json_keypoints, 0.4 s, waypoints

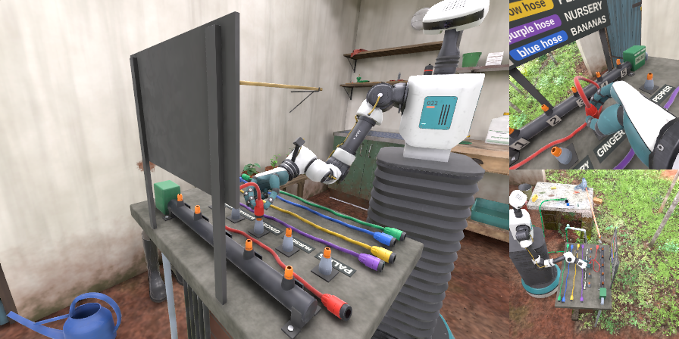R 592 -388 85, 76 30 -57, 40 -92 5, 18, tips 16 33 123, 24 65 125, 7 67 125, -10 43 56, -22 42 51. Base. Camera 1090 -98 358, -81 -51 -29, -54 84 2
{"arm": {"points": [500.9, -423.6, 154.0, 584.9, -370.3, 84.2, 600.0, -405.3, 86.1], "thumb": [16.0, 33.0, 123.3], "index": [24.0, 65.3, 125.0], "middle": [6.9, 67.2, 124.7], "ring": [-10.0, 42.8, 55.9], "little": [-21.8, 42.0, 50.8]}, "base": [0.0, 0.0, 0.000]}

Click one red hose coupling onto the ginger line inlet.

{"arm": {"points": [497.3, -419.4, 136.3, 585.8, -376.5, 66.5, 595.0, -397.7, 69.0], "thumb": [17.9, 63.9, 109.3], "index": [21.6, 50.5, 120.0], "middle": [5.9, 49.2, 116.9], "ring": [-10.1, 43.0, 55.8], "little": [-21.5, 42.0, 50.8]}, "base": [0.1, 0.0, 0.000]}
